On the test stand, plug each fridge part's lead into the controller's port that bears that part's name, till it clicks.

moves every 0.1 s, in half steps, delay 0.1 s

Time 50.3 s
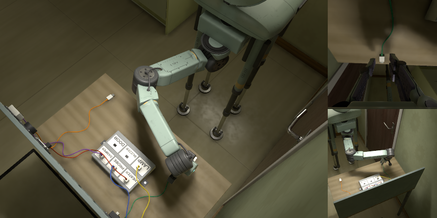C564 R532797334522594527423500564036e488756401

R509532507e497486512
R511540509e495496510
R511540509
R507530508
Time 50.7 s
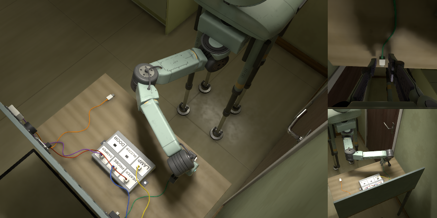C564 R534804336522594527423500564030e487754403

R504518506
hold
hold
R500500500500500500470
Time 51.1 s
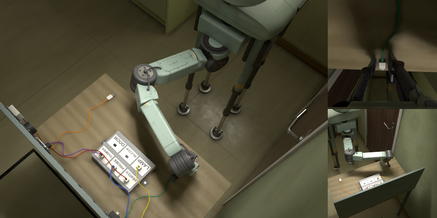C564 R535807337522594527423500564030e486756404

hold
hold
hold
hold
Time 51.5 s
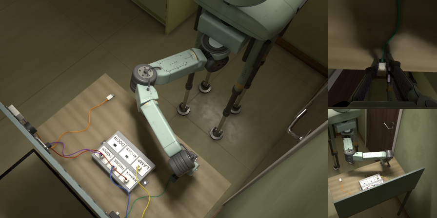C564 R535807337522594527423500564018e486756404

hold
hold
hold
R498490500498500502500
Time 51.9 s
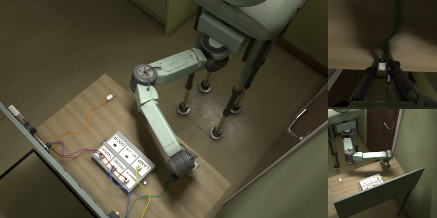C564 R535807337522594527423500564017e486756404

R496476502494500504500
R489456509487502511500
R479442514481502518500
R466440521476500522500
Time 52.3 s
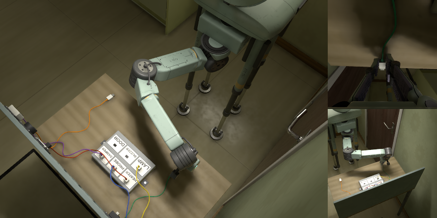C564 R533800338516597520423500564017e486752406

R456448526474500522500
R448458530474500522500e480472574
R444466530474500522500e473500568
R442472531474502522500e475504570
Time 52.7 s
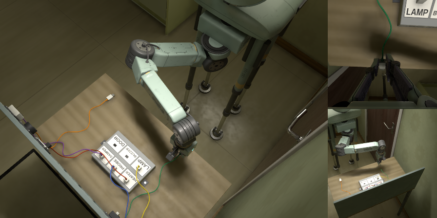C564 R523789344499600499423500564017e483742421

R438476531474502524500e482496578
R436480531474500524500
R436486529474500524500
R434490527474502524500
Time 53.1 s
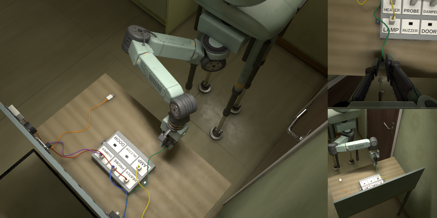C564 R510785351481596479424499565017e478742439

R434492527474502524500
R432494525474500524500
R432496523474500524500
R431500521474502522500
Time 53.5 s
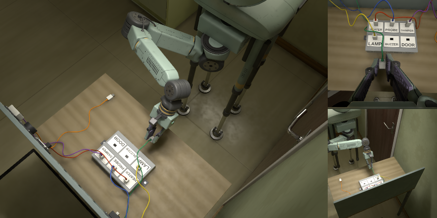C564 R495783356464585461424499566017e476745458

R429504518472502522500
R429508514472500524500
R429510512474500524500
R428512506472502524500
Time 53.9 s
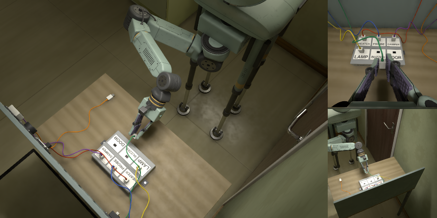C564 R479784360451567445425499566017e476754475

R430516497472502524500
R439520489474500524500
R448520482474500522500
R464516481479502518500
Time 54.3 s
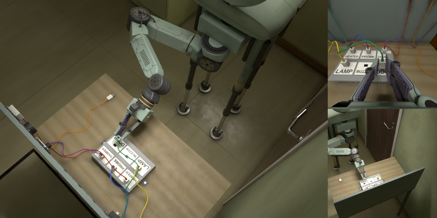C564 R465787359440545434425500567017e477768486

R479512486487502513500
R493506492
hold
hold
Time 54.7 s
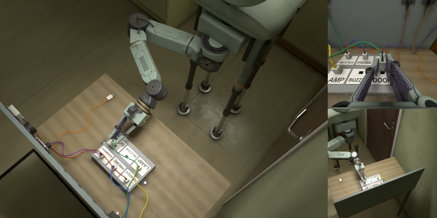C564 R461789356437535431426499567017e476777486

hold
R500500500498500500500
hold
R500510500
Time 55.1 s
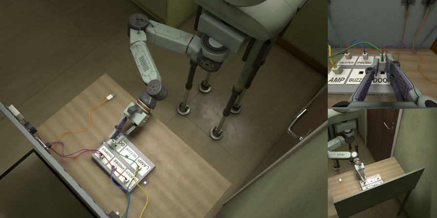C564 R461789356437534431426500567017e476777486

R500520500
R500526500
R500524500
R500522500500500498500
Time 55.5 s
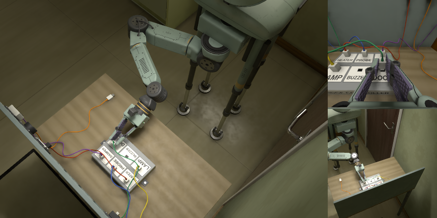C564 R461794356437534430426500567017e476781486

R500526500502500496500
R500532500504500496500
R500536500506500494500
R500536498e500500496
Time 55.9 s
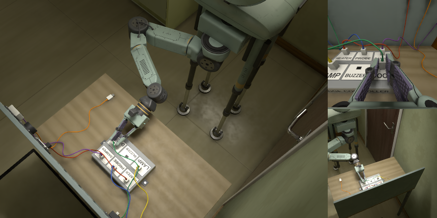C564 R461796357436533430426500567017e476784486

hold
hold
hold
hold
R498514496504500496500
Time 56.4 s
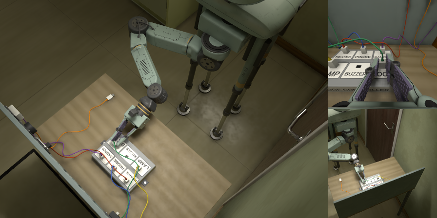C564 R461797357437533430426500567017e477784487

R498502496502500498500
R498500496500500498500
hold
hold
R500500496500500500510
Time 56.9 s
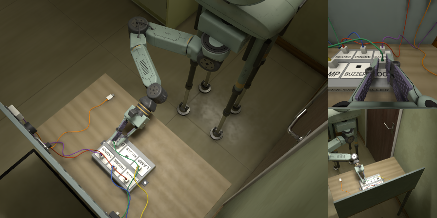C564 R461797357437534431426500567017e476784487

hold
hold
hold
hold
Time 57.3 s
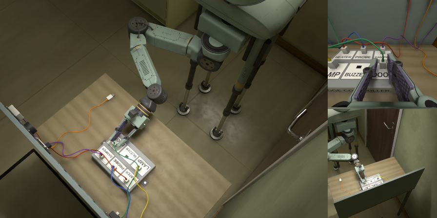C564 R461797356437534431426500567027e476783486

hold
R502498504500500498509
R507496510502500496500
R510490519509500491500
R512482529517500485500
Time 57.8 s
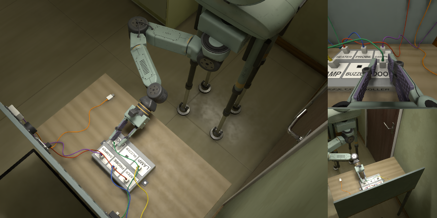C564 R462796357437536431426501567031e477783487

R515478537522500478500e512424519
R511480543524502476500e516422523
R504480548526502476500
R498484546526502474500
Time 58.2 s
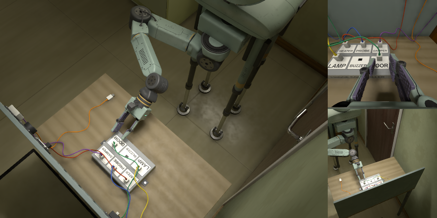C564 R464792365443554438427501568036e479768491

R492486547528502474500
R489488545526500474500
R485490545526500474500
R481492546526502474500
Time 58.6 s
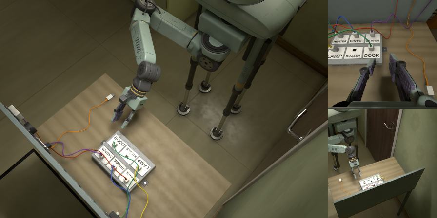C564 R463789376456575452428502569036e483758494

R477494544526502474500
R475496542526502476500
R473500542526502476500
R471502540526502476500
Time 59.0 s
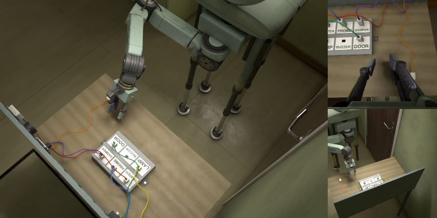C564 R458787385471590468429502570036e483753493

R469502541526502474500
R469504541528502474500
R469508539526500476500
R467510537526502476500
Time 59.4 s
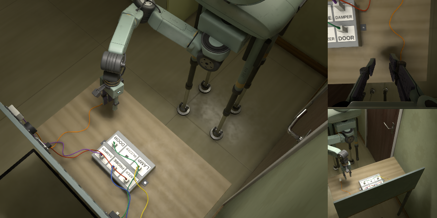C564 R452788394490599487430502571036e481750487

R467512535526502476500
R467516535526502476500
R468524531526500476500
R474528524526500476500e488492443
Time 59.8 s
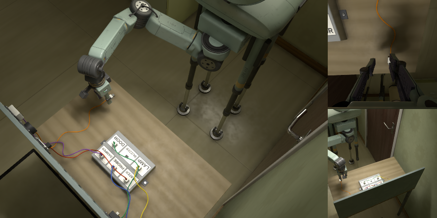C564 R445790402509599506431502573036e478749478

R481526516523502480500e492488448
R490518507517502487500e493498460
R496512500510500493500
R500506500
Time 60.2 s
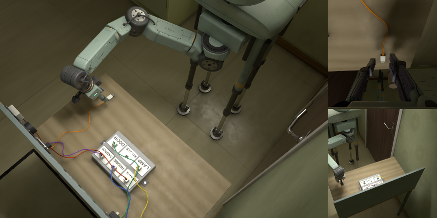C564 R440796406525594522432501573036e476749467

hold
R500500500
hold
hold
R504518506500500500494e503494508
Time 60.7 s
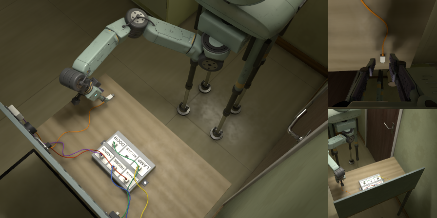C564 R440796406525594524432500573036e475749466

R507536510e507490515
R509542511500502500500e506498520
R511540511
R509530509
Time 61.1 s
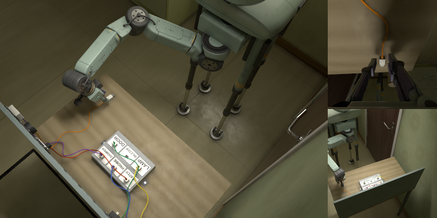C564 R442803408525594524432500573030e476748469

R504518504
hold
hold
R500500500500502500470
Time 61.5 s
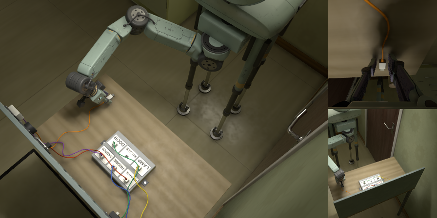C564 R443807409525594523432500574030e476750471

hold
hold
hold
hold
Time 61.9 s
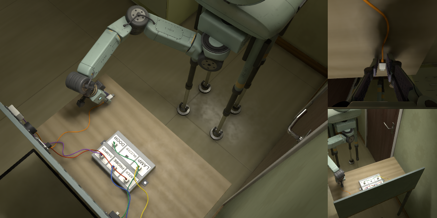C564 R443807409526594523433500574018e476750471

hold
hold
hold
R500490500498498502500
